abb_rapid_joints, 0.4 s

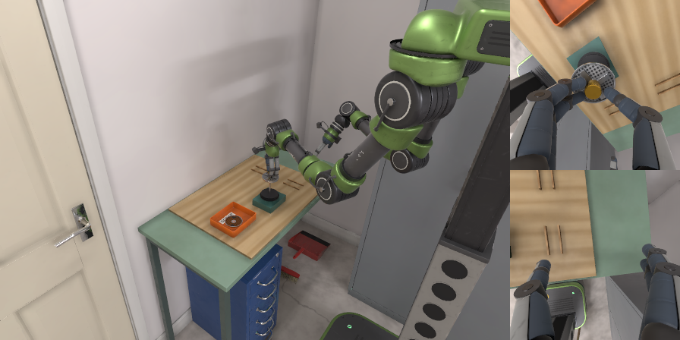R joints 26 2 103 40 -98 65, 531 -346 1024, 41 -11 -91, -3 -99 11, 126, tips 0 -75 145, 12 74 147, -12 74 146. L joints -26 22 79 8 -62 168, 610 -48 1029, 0 0 -100, 80 -59 0, 26, tips 0 22 145, 12 -21 146, -12 -21 147. Torso joints 812. Base. Camera -57 962 1795, 50 -68 -53, -80 -60 2
T_ROB_R: MoveAbsJ [25.5,2.5,102.9,40.4,-98.4,64.6], vmax, fine, tool0;
T_ROB_R: g_MoveTo 126.1;
T_ROB_R: Set_thumb [0.0,-75.5,145.5];
T_ROB_R: Set_index [11.5,73.9,146.5];
T_ROB_R: Set_middle [-11.5,74.3,146.3];
T_ROB_L: MoveAbsJ [-25.6,22.3,79.4,8.0,-62.0,167.9], vmax, fine, tool0;
T_ROB_L: g_MoveTo 26.0;
T_ROB_L: Set_thumb [0.0,22.0,145.3];
T_ROB_L: Set_index [11.5,-21.1,146.3];
T_ROB_L: Set_middle [-11.5,-21.1,146.8];
Set_torso [812.0];
Set_base [0.0,0.0,0.0];

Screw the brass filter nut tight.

T_ROB_R: MoveAbsJ [25.5,2.4,103.0,40.4,-98.4,64.6], vmax, fine, tool0;
T_ROB_R: Set_thumb [0.0,-75.4,145.5];
T_ROB_R: Set_index [11.5,74.3,146.1];
T_ROB_R: Set_middle [-11.5,73.9,146.1];
T_ROB_L: MoveAbsJ [-25.6,22.3,79.4,8.0,-62.1,167.8], vmax, fine, tool0;
T_ROB_L: g_MoveTo 14.8;
T_ROB_L: Set_thumb [0.0,15.6,145.3];
T_ROB_L: Set_index [11.5,-16.0,146.3];
T_ROB_L: Set_middle [-11.5,-13.8,146.8];
